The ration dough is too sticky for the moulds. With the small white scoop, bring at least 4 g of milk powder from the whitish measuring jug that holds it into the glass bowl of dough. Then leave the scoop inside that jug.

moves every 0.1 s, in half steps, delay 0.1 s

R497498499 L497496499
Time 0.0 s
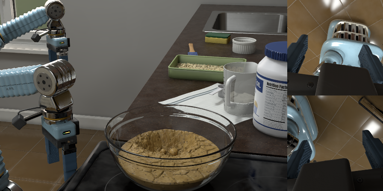C520 R451636496500600500554500416094e386604532 L418628675500600500554500416094e352608653

R497492499 L497492499
R497478499e500482500 L497478499e500482500
R500460500e500464500 L498460501e500464500
R498446501e502450499 L498446501e502452499
R498440501e504452498 L500442500e506454499
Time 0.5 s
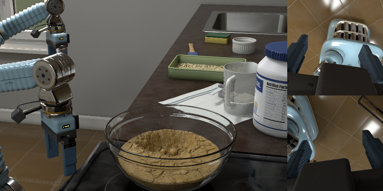C520 R451631496500600500554500416094e386601532 L418623675500600500554500416094e352605653

R497444499e502454499 L499444498e504454500
R499452498e500454500 L499450498e500454500
R499464498e496454502 L497464499e491454500
Re496470502 L498480501e491468500
hold
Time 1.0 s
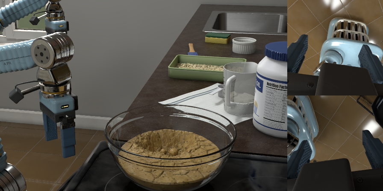C520 R451619496500600500554500416094e386589532 L418612675500600500554500416094e352594653

hold
hold
hold
hold
R515478504506502490495
R535458507510504479489
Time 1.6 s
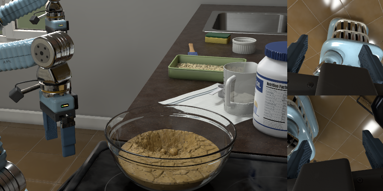C520 R451619496500600500554500416094e386588532 L418612675500600500554500416094e352592653

R555442511514506470500
R564434512519508466493
R571430511520508463500
R573430512521508462494
R580436516521508462500 L497496499
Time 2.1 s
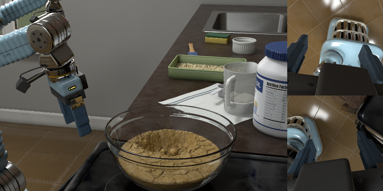C520 R464607498522597511549498413076e391588527 L418612675500600500554500416094e352592653

R587442517520508461494
R596452521520508461500
R603460522520508461495
R612468526520510461500
R619476527520510461495e526502494
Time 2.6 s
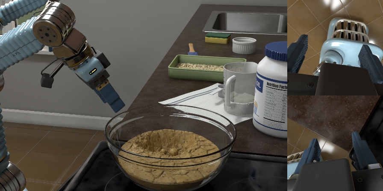C520 R489594503554580525543499410059e399589522 L418612675500600500554500416094e352592653

R622480528519508461500e529502495
R624482527519508461495
R624480527520508461500
R624480527520510461495
R621482526520510461500
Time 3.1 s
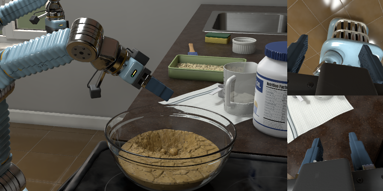C520 R516590509575558531537501407049e406590519 L418612675500600500554500416094e352592653

R612482526520508463500
R586484519514506470500
R560486512510506479500
R530490507505504488500
R511494504504502494497
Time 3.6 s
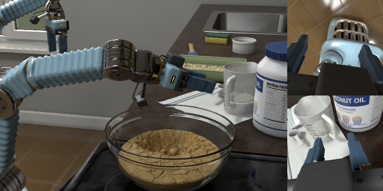C520 R540587514589533532532505406044e415593516 L418612675500600500554500416094e352592653

R500496500501500497497
hold
hold
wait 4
R494492501
hold
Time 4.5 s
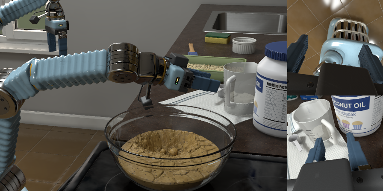C520 R542587514590531532532505405041e416593516 L418612675500600500554500416094e352592653

hold
hold
R513512512500496500500
R528526520500494500495
R544534525500494500500
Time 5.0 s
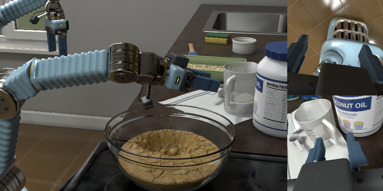C520 R543588516589531533533505406041e416593516 L418612675500600500554500416094e352592653

R547526523500496500496
R545518522
R538512517
R522506512
R507500505
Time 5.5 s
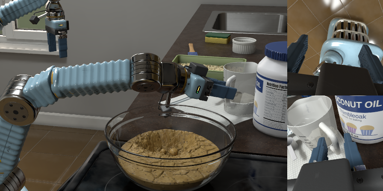C520 R555594521588531536536506407032e427597514 L418612675500600500554500416094e352592653

hold
R497494499499502498468
R497496499
hold
hold
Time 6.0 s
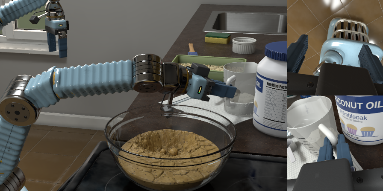C520 R555594521589531535535505406011e427597514 L418612675500600500554500416094e352592653

hold
hold
hold
R498472501
R498448501
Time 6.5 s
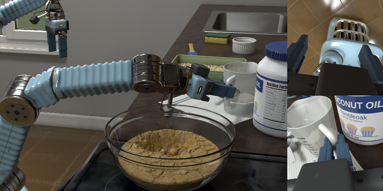C520 R555594521588531535535505406010e427597514 L418612675500600500554500416094e352592653

R496434500
R496440500
R497460499
R498480501
hold
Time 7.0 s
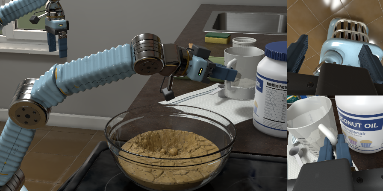C520 R555583521588531535535505406010e432599515 L418612675500600500554500416094e352592653

hold
hold
R496494502502500499500
R495494503
R480492510502510499500
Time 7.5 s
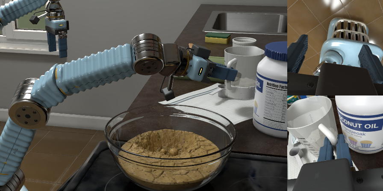C520 R555583521588531535535505406010e432599515 L418612675500600500554500416094e352592653

R463490521502522499500
R442488532502534499500
R430488535500540500500
R427488537500540500500
R428486539502540499500
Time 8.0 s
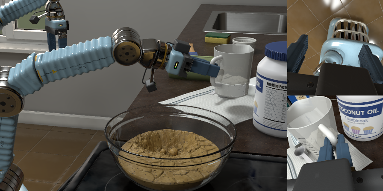C520 R542582528595531510508505400010e412591518 L418612675500600500554500416094e352592653

R426490540502542499500e433482540
R423490539502544499500e439482553
R421494538502544499500
R417498535502542499500
R414504534502542499500
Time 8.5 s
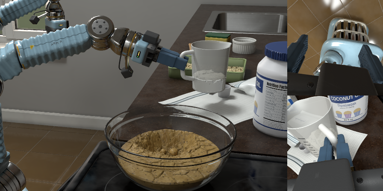C520 R526581536593531479476506403010e399588527 L418612675500600500554500416094e352592653

R409508533502542499500
R404514533502542499500
R398518533500544500500
R397520532501544502500
R401524530503542501500
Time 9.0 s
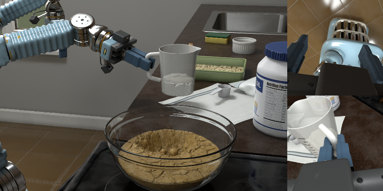C520 R501586546578530445441505420010e384588548 L418612675500600500554500416094e352592653

R418528524503532501500
R441532516502524499500
R470532506
R487528500
R496516497
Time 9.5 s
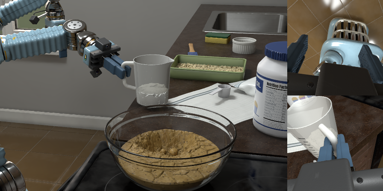C520 R489593550567530432428506431010e378590558 L418612675500600500554500416094e352592653

R498504496501500502521
hold
hold
R499498498
hold
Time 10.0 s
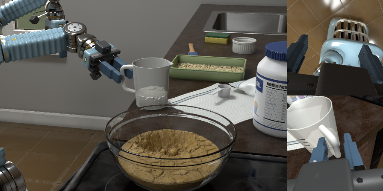C520 R488594550567531432427506431031e377591558 L418612675500600500554500416094e352592653

hold
hold
hold
R501498497
hold
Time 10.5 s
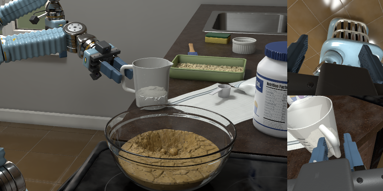C520 R488594550567531432428506431031e377591558 L418612675500600500554500416094e352592653

hold
R499498498
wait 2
R482488513
R466478526502500499500
R448466522512498494500
R441464498529494490500
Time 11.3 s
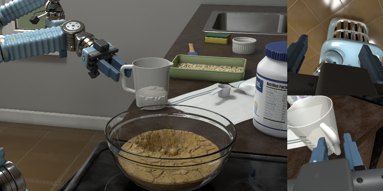C520 R485592553567532433428507431031e374591558 L418612675500600500554500416094e352592653

R444468461548490485500
R457476432560490481500 L499496494501500497497
R473484420564490481500 L508490476501504493500
R485486422565492483500 L518480455504508485494
R500490433569494485500 L529470429503512476500
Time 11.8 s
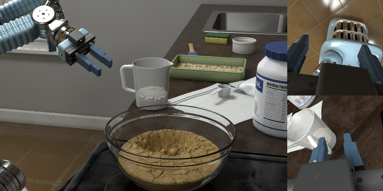C520 R475587543576544452436541435031e363593541 L418611674502600500553499415091e351592652

R514492444568496488500 L536462412505514470494
R529494456567496491500 L540458401505516466500
R542496463568496493500 L542454396506518463494
R546494468568498493500 L541454394506518463500
R547494469569498494500 L543454393506518463495
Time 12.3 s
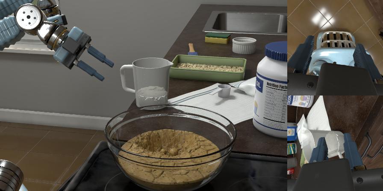C520 R480585530583555489444578472031e366594522 L428602651529596503540491409073e344590648

R548494471569498494500 L543456395504518464500
R551496472570498496500 L543460395504520464495
R558500477569500499500 L547464393503520462500
R566506485567500504500 L549466392505518462495
R577514493568502510500 L551470392506518463500
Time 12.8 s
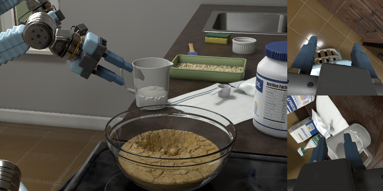C520 R494585523584550521446582520031e376594511 L439593625556583500522486403058e343589644

R585522500566502516500 L553474392504518464497
R593528507565502519500 L556478393504518464500
R594530513564500521500 L557482395504518464497
R597530518564500521500 L556488393506518463500
R593528525560498521500 L557490395505518466497
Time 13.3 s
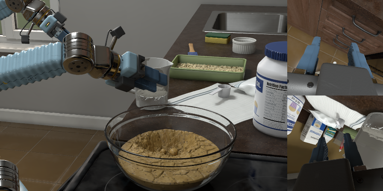C520 R516592524577543547436549559031e399593508 L453588599577563494503487401052e348588639

R587524539555494519500 L558492397505518466500
R579520554548488516500 L558494397505516466497
R570516568542484512500 L559496394504516464500
R561514572536482509500 L557494395504518464497
R547510562530486505500 L555494401505518466500
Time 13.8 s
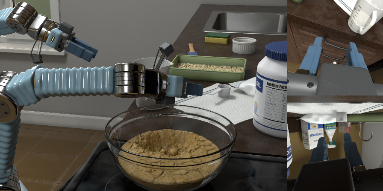C520 R535598534567531567427513567031e419594514 L465587575589543486488492401046e355588632

R532506546522490504500 L550494408504516469500
R514500524 L538494425503512476500
L528496448502508481500
L514496475
hold
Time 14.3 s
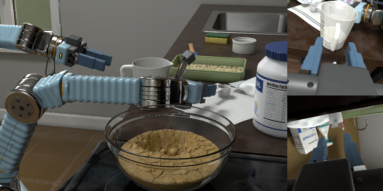C520 R543600543561523576422500562031e430597518 L476586555594523476476499403043e363590622

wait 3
R498496501
L496496502
R497494504 L495494503
hold
hold
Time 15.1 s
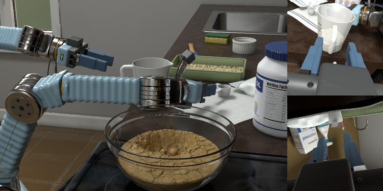C520 R543600544561523576422500562031e430597518 L477586554595521476475500403043e363590621

hold
R506502512500498500497 L516502496502500499496
R516510523 L534508492502500499492
R527518536 L549514491
R527520540 L549514491499498498497
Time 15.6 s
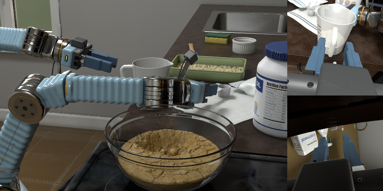C520 R546602547560523577421500562028e433598520 L483588553595521476475501403035e368592619

R520516535 L545512491
R513514522 L536510491
R505504511502500499497 L521504496
hold
R498496501
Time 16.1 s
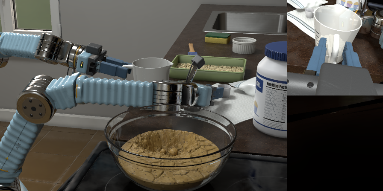C520 R550605553560522577421500562025e435599522 L491590551595520477476500403032e374594615

R497496499500500500474 L496496500500500500468
hold
L498498501
L498498501
hold
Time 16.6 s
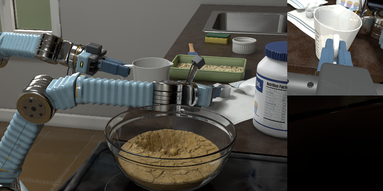C520 R550605552560522577421500562011e435599522 L491590551595521476476500403011e374594615

hold
hold
R496482502 L498486501
R496466502 L498474501
R496448502 L496466502
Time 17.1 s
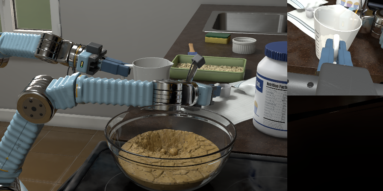C520 R550604552560522577421500562011e436599522 L491589551595521477476500403011e374594615

R496442502 L496468500
R496448502 L496478502
R498460501
hold
R498490501
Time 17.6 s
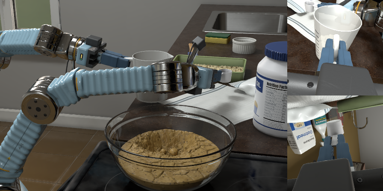C520 R550593553560522577421500562011e438600523 L491585551595521477476500403010e376595614

L497494499
hold
hold
R475490490496502506500 L480496510504506496500
R452484480491506513500 L461496520508514494500
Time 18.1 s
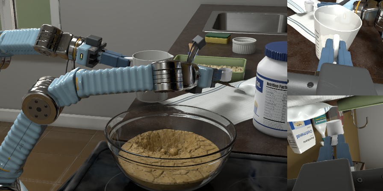C520 R549593552560523576421499562011e437600523 L490585551595521476475501403011e375595615

R419472469488512520500 L441494530512520492500
R402470462483514524500 L433494532514522493500
R392468454482516527500 L431496532516522492500
R389470453482514527500 L431496532516524492500
R388472456485510523500 L433500532516524492500
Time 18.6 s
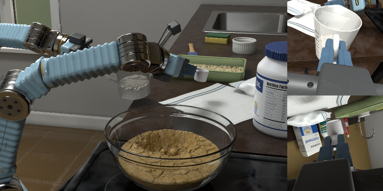C520 R526587543562544565430493571011e417594514 L475585559590519461458514410010e361589631

R385472459487506518500 L437500530516522492500
R385472464491502513500 L439504522518518491500
R382472466494498510500 L445508516521516487500
R381474468496494506500 L453514508522512487500
R379476469497490504500 L461518502523510484500
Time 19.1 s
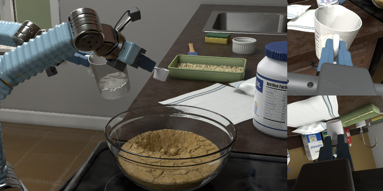C520 R502581534559554560433491573011e403594506 L462587564585518451448530420010e351589641

R380476471498490501500 L467522492523506484500
R378476472498490501500e436520467 L472522489523502484500
R379476474498488501500 L475524486523500484500
R380480480498486501500 L478522487523500484500
R385490502495484498500 L480520488521500485500
